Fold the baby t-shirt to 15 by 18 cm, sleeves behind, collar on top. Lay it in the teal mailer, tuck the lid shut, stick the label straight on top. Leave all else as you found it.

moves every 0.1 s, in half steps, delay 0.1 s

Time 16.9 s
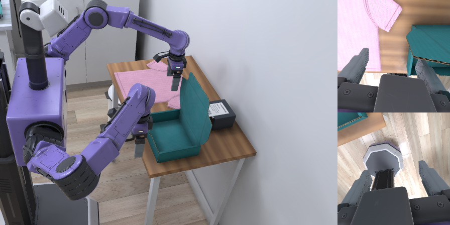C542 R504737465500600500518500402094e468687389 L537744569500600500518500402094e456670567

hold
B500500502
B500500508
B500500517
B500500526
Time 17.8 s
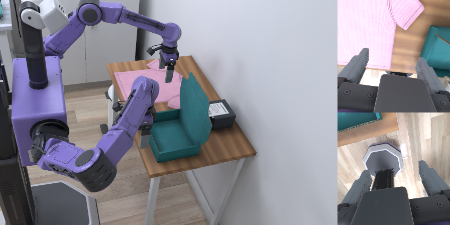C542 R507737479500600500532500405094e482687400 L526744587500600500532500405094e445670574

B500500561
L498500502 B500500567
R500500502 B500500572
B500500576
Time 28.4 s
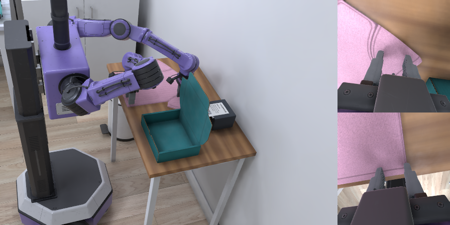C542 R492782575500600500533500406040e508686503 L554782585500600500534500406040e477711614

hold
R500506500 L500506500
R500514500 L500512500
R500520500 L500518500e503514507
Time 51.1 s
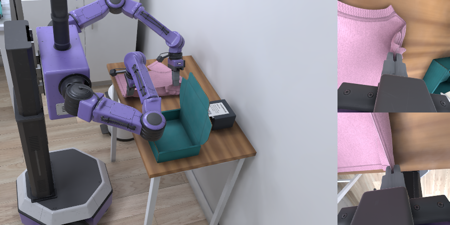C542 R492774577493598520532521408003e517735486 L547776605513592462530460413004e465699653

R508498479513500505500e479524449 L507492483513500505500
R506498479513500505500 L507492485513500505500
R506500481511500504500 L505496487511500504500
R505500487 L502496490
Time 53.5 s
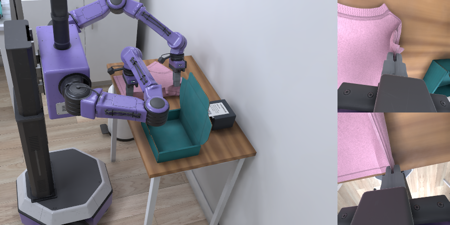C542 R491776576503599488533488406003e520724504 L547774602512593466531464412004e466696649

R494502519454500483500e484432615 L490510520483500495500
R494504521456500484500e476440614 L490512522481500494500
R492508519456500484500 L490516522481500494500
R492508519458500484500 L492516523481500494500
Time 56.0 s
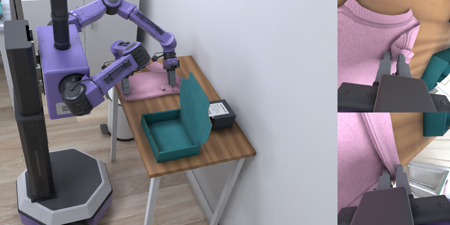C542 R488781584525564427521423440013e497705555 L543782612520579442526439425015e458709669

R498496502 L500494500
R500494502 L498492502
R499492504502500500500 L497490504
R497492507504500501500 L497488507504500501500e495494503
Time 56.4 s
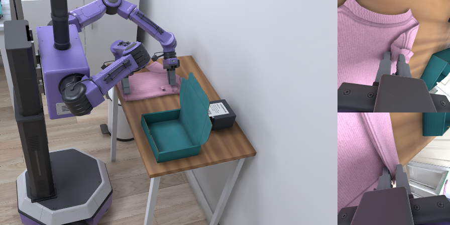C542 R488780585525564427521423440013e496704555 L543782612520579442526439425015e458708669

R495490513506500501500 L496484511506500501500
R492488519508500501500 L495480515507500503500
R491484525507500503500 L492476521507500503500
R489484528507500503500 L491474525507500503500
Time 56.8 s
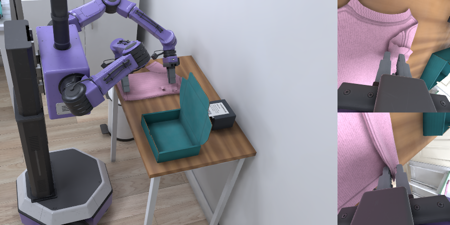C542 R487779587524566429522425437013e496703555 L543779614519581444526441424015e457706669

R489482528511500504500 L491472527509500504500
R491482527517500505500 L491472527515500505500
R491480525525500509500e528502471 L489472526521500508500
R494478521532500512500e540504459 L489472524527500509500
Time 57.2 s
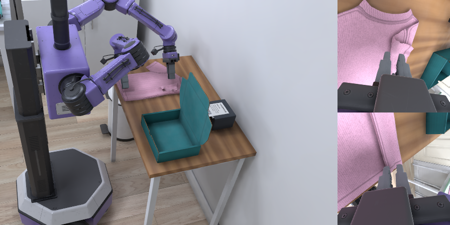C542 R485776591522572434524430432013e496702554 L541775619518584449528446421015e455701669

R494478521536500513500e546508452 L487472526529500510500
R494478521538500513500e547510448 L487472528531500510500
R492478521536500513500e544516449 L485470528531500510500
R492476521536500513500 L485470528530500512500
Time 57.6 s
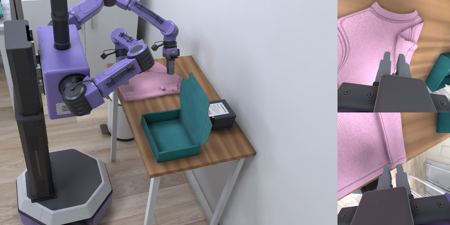C542 R484773595517584449528446421013e503704546 L539771623513592462530460413015e455694665

R492476519534500513500 L485470528528500511500
R495476517535500511500 L485472526526500511500
R495476515533500510500 L485472526527500509500
R495476515531500510500e528522459 L485474526525500509500
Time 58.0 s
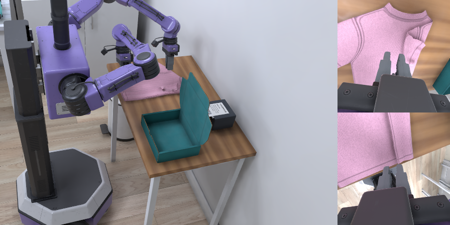C542 R483769598511593466531464412013e509706539 L537766627508597477532475408015e455688660

R495478515528500511500 L485474524525500509500
R495480513525500509500 L485476524521500508500
R496486509519500508500 L489482516515500505500
hold
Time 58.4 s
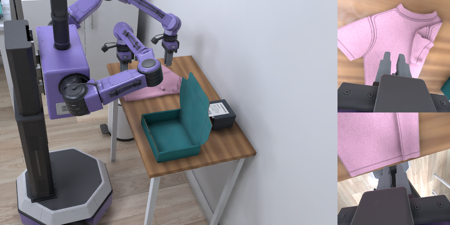C542 R482766600507597479533478408013e512709534 L535763630504599488533487406015e454685657

hold
hold
hold
hold
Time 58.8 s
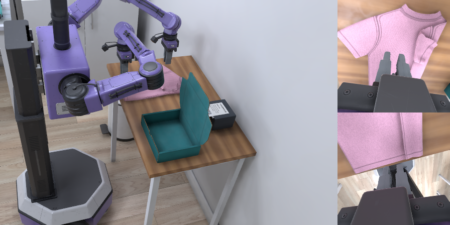C542 R482765600505599483533483407013e513710532 L534761631503600491533491406015e454684656

R493504517502500500513 L495508515502500500511e498506512
R485510534506500501500 L490516531504500503500
R478514549507500503500e489524535 L483524546504500503500
R475518556511500504500e489530537 L482528554506500503500
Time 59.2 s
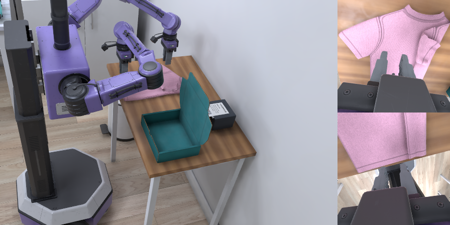C542 R481766603504599485533484407026e512710534 L533763634502600492533492406026e454684657

R475522556513500505500e489534535 L480532553506500501500
R475524554513500505500e490536531 L480534551508500501500
R478528551515500505500e490538529 L483536548508500501500
R479530547515500505500e494540519 L483538546507500503500
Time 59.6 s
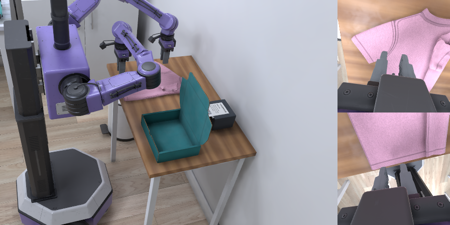C542 R477770613502600492533492406026e510716541 L530768643501600496533496406026e452686661

R482532539513500505500e495542517 L487540538506500503500
R486532530512500502500 L490540531506500503500
R490534522510500502500 L492540523
R489534516 L492540519
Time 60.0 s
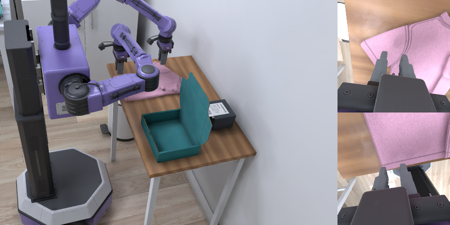C542 R474775618500600498533498406026e509722543 L528775649500600499533499406026e452688663

R491536513 L493540515
R494536511 L496538511
R497534507e497526507 L497534507e506510501
R497532504 L499530506e505514505
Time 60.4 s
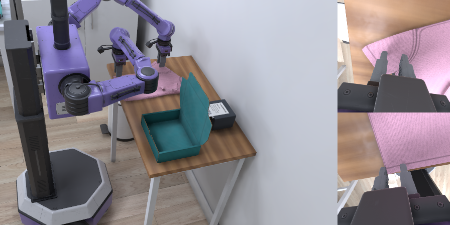C542 R473780620500600500533500406026e509726544 L527781651500600499533500406026e453690664

R498522502 L500522502e503512505
Le501508504
hold
hold
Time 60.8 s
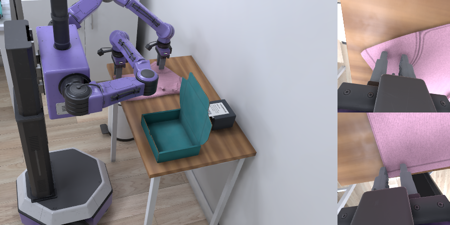C542 R473783621499600500533500406026e509728544 L527783651500600499533500406026e453691664

L498500500
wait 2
R500504500 L500504500
R500508500 L500508500
R500512500 L500512500
R500514500 L500512500
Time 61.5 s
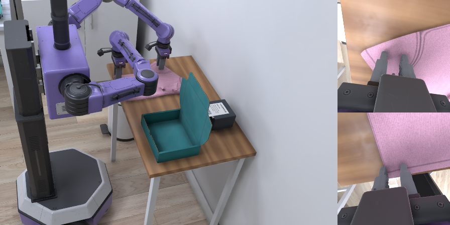C542 R473784621499600500533500406026e509729544 L527784651500600500533500406026e454692664

L500510500
hold
hold
hold
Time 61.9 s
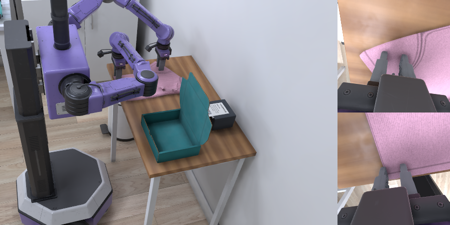C542 R473785621500600500533500406026e509729544 L527785651500600500533500406026e454692664

R500502500
L500504500
R500504500
L500506500
R500504500
hold
R500504500
R500506500
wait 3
R500506500500500500497 L500506500500500500497
R500504500
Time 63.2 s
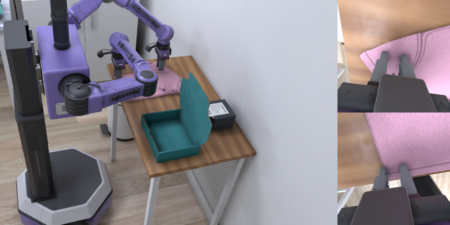C542 R473786621500600500533500406023e508729545 L527786651500600500533500406023e454692664

R500504500500500500497 L500506500500500500497
hold
R500506500500500500497 L500506500500500500497
hold
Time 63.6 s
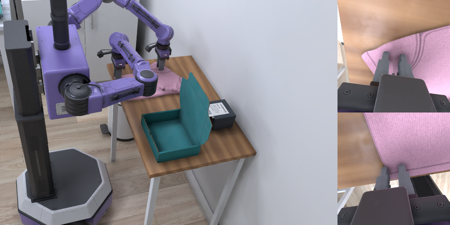C542 R473786620500600500533500406018e508729545 L527786651500600500533500406018e454692664

R500504500500500500497 L500506500500500500497
hold
R500504502500500502497 L500506502500500502497
hold
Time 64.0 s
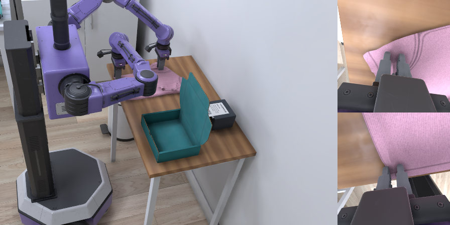C542 R473786620500600499533499406012e508729545 L527786651500600500533500406013e454692664

R500506502500500502497 L500506502500500502497
hold
R500506500500500500497 L500506500500500500497
hold
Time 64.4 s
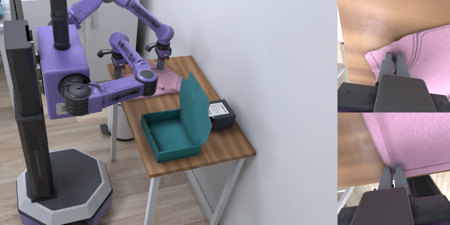C542 R473786620499600499534500406005e508729545 L527786651500600500533500406004e454692664

R502504500 L500508502500500500497
hold
R502506500 L500506502
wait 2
L500508502500500500507
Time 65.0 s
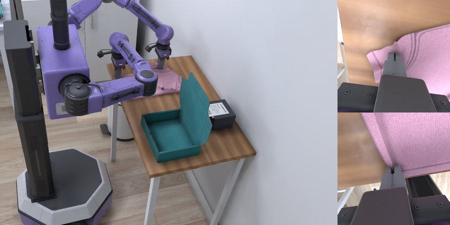C542 R473786620499600499534500406004e508729545 L527786651500600500533500406002e454692664

hold
L500506502
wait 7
R502502500504502501500 L500498498502500502500
R502498500508502501500 L503490494504500503500
R502494498509502504500 L504482491506500503500
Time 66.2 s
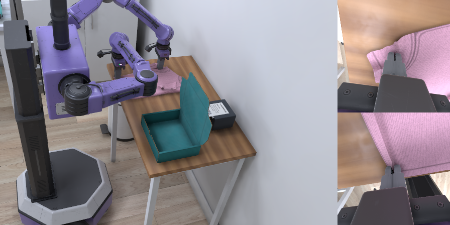C542 R473785620499600500533500406005e509729544 L527785651500600500533500406002e454692664

R503492496511500504500 L505474487507500503500
R501488496513500505500 L505470483507500503500
R501488494513500505500 L507468483507500503500
R501488494516502503500 L508470481507500503500
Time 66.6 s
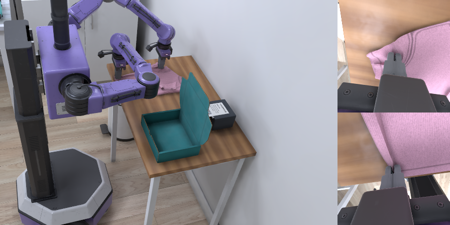C542 R473784620497600506533507406004e511730540 L528782649498600504533504406002e455689660

R503488493515502505500 L508470479507500503500
R503486493517500505500e518520459 L509472475509502504500
R504486491521500506500e517530454 L510470471511502504500
R504486489523500508500 L512472468513500505500
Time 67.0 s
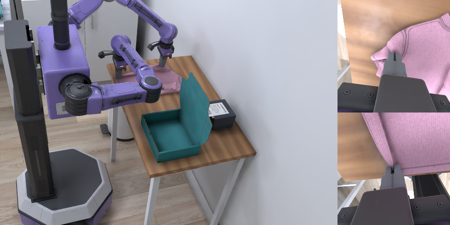C542 R474782619495599515532516407004e514733534 L529777646496600508533509406002e457687656

R505486487527500509500 L513472466515500505500
R507486485527500509500 L513474464515500505500
R505486483529500510500 L513476462515500505500
R505490483529500510500 L515482462515500505500
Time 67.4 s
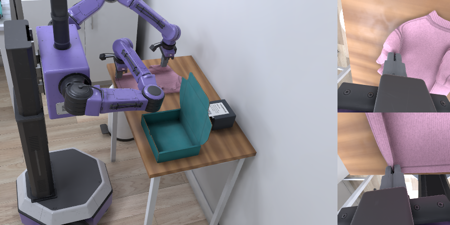C542 R475780617490595529531530410004e516738525 L531773640494599516532517407002e460685648

R505494485529500510500e505550432 L516490460515500505500e526508450
R505498485529500510500e499554433 L516500460517500505500e528516448
R505500487526500511500e494556434 L516506460517500505500
R505502487526500511500 L516512460519500506500
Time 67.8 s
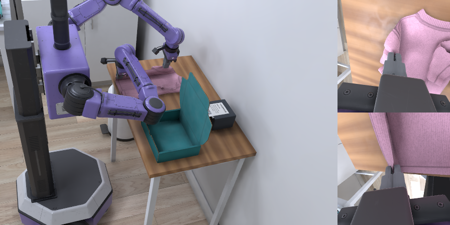C542 R475779615485589543529545416004e517745514 L534771634491597524532526409002e464686640

R504502489527500509500 L515514462519500506500
R504504489527500509500 L515516462517500505500
R506504489527500509500 L513516464517500505500
R504504491523500508500 L512518468517500505500
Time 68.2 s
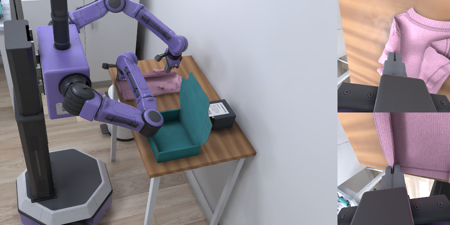C542 R476779613481581555526558423004e515752504 L536773628488593534531536412002e469690631

R504504491521500508500 L512520470515500505500
R503504493519500506500 L511522472515500505500
R503504493517500505500e480532457 L511524474513500505500
R501506494517500505500 L509524475513502505500e521544465
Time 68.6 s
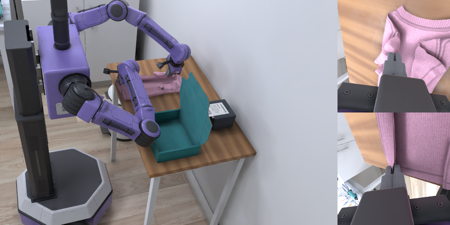C542 R477780611478573564524568431004e512757497 L538776624485590542530544415002e472696623

R501506494515500505500 L508526477513500505500e518548471
R503504494515500505500 L508526477513500505500e515550476
R503504494513500505500 L508524481511500504500e514548478
R503504496509500504500 L505518487
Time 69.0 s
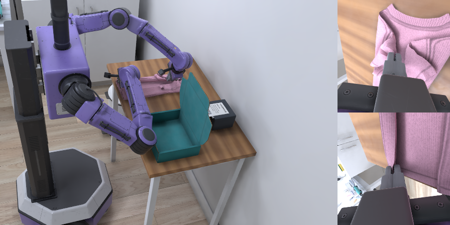C542 R477780610476567570522574437004e509761491 L539780620482586548528551419002e475704619

hold
L501504496
R498500500502500500500
hold
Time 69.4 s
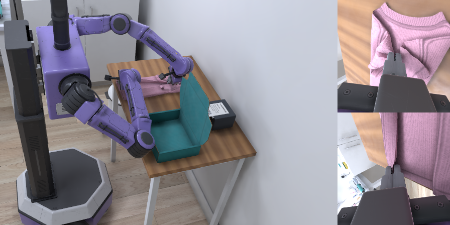C542 R477781610475565572521576439004e508762490 L540782619482585550528553420002e476706618

hold
R500500500500500500510 L500500500500500500511
hold
Le503504507
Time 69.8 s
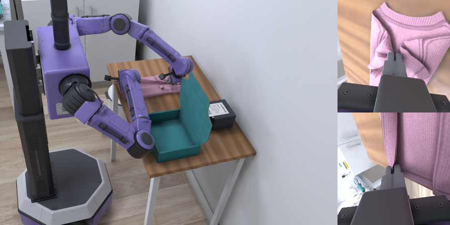C542 R477781610475564572521577439014e508762490 L540782619482585550528553420013e476706618

hold
hold
R500498500 L500498500
Le501502506
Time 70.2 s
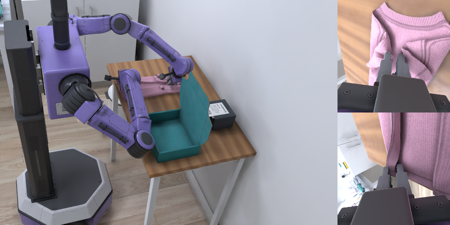C542 R477781610475564572521577439014e508762490 L540782619482585550528553420013e476706619

R500496500 L500496500
R500496500 L500494500
R500494498498500500500 L500492500
R501492494496500499500 L501488496498500498500
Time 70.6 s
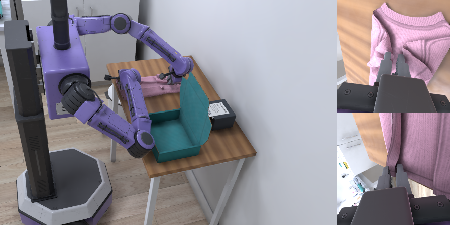C542 R477781610475564572521577439014e508762490 L540782619482585550527553420013e476706619

R502488488494500499500 L501484492496500497500
R505486483494500497500 L505480487494500497500
R508482477493500497500 L505476485494500499500
R509480475493500497500 L505472485494500499500
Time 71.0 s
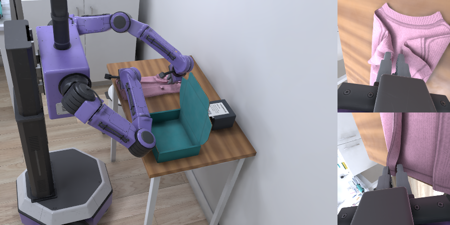C542 R478779608475566571521575437014e510759489 L540779617483586548528551419013e475705619

R509478473487500495500 L504470489490502498500
R509476475479500494500 L503468494486506497500
R509476475469500490500e531446530 L500468500480508496500
R510474478464500487500e534436545 L498466502476512496500
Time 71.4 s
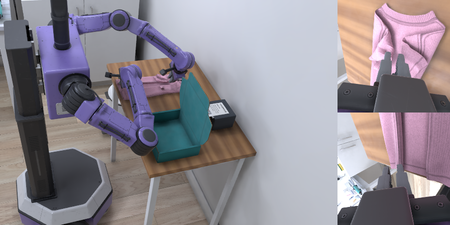C542 R479775604477572565523569432014e513753489 L541775615484589544527546416013e474701622

R510474478460500486500e533430553 L495466507472512495500
R512472478458500486500 L493464507473514493500
R512472478458500486500 L490464510473514493500
R512472478458500484500 L487464514472514495500
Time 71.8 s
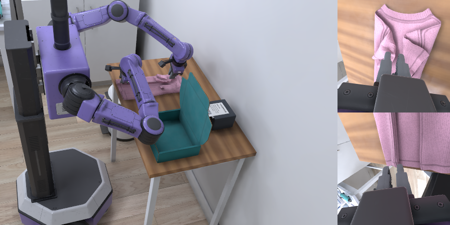C542 R481771600483586549527552419014e518741497 L540769616490594532523533409013e470693631

R514472480460500484500 L487464516474514495500
R514472480460500486500e510416555 L484464517474512495500
R514470482462500487500 L484464519474512495500
R514470482464500487500 L484464521476512496500
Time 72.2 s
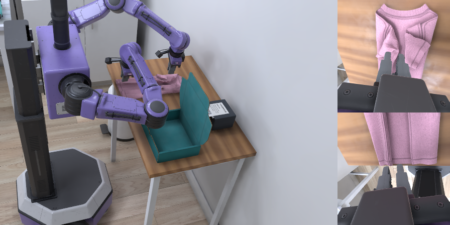C542 R483767597490595529531531410014e520728506 L538764619495598519516520403013e465688641

R513472484466500487500 L483466523478512496500
R513472484467500490500 L483466525478510496500
R513474484469500490500e488436541 L483468525480510496500
R513474486471500490500e489448535 L483470523482508497500
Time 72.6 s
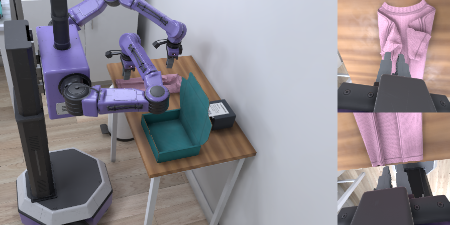C542 R485763595496599511532512406014e519716512 L535758622498600507511508401013e460686650

R508482489e492464523 L488478518486506497500
R505490495489500496500
R503496496
hold
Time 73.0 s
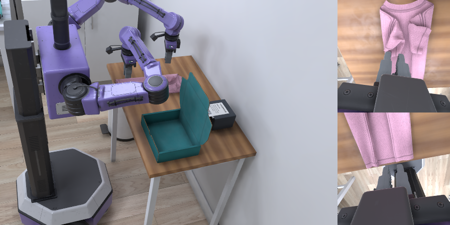C542 R487760593500600501532501405014e518711515 L534755625500600500507500400013e457685654

hold
hold
hold
hold
R510502502500492500522 L504504503500510500523
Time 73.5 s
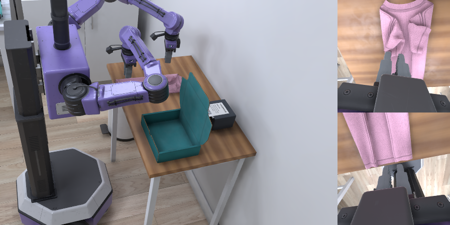C542 R487760593500600500532500405014e518711515 L534755625500600500507500400013e457685654

R522504504500484500500 L507508507500520498500
R531504506500478500500 L510512510498528498500
R537504507500474500500 L512514512498532498500
R541504508500472500500e504528499 L512516512498534498500
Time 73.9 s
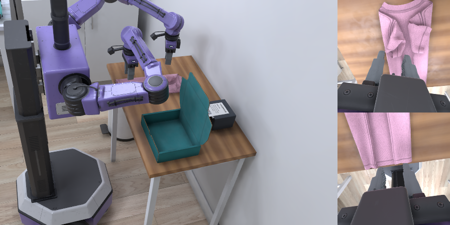C542 R490760594500600500540500408036e518713515 L535756626500600500497500400036e457687656

R543504508500468500500 L513516515498538498500
R547506509500466500500 L513516515499540496500
R549506509500466500500 L515518517497542495500
R549506509500464498500 L515520517497542495500e506532522
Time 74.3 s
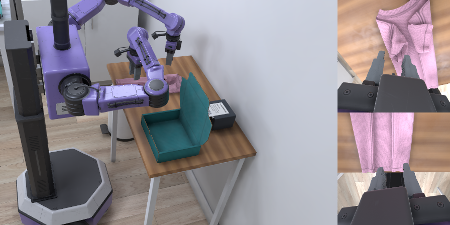C542 R497761595499600500555500416036e519718515 L537759628502600499477499403036e458691658

R551506510500464498500 L515520517497544495500e508534520
R551506510500462500500 L517520517499546496500e509534518
R553506508500462500500e501532504 L517520517499546496500
R553506508500462500500e501534506 L517520517499546496500
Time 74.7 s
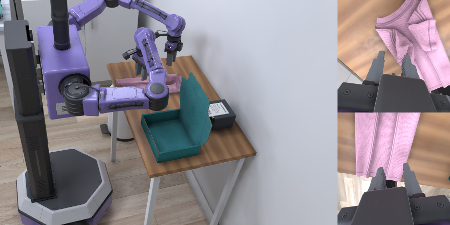C542 R505762596499600500570500429036e519722515 L539762631503600496454498411036e459696661

R553506508500462498500e502530509 L517520517497546495500
R553506510500462498500e499530508 L517520517497546495500
R553508510500462498500e498530510 L515520517497546495500
R553506510500464500500e497526514 L515520517499544496500
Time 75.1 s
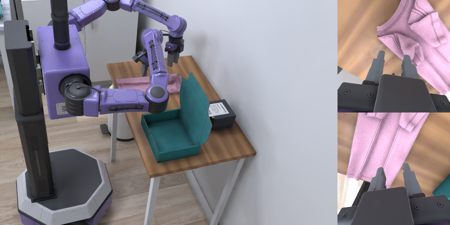C542 R513763598500600500584500445036e519727516 L542765634504600494434498425036e460701663

R551506510500464500500e497522516 L515518515498544498500
R549506509500466500500e497520516 L515518515498542498500
R547506509500466498500e496524511 L516518513496540497500
R546506507500468498500 L513516515497538495500
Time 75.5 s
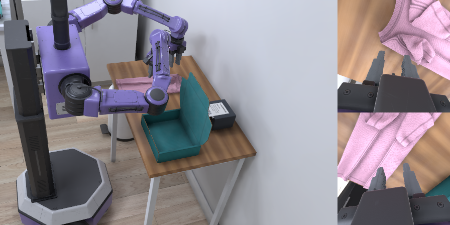C542 R521764600499600500593501462036e519730518 L545768636504600492418499443036e462706663

R542504506500470498500 L513514515499536496500
R539504507500472500500 L512516514499534496500
R535504507500474500500 L512514512499532496500
R526504505 L509510508498522498500
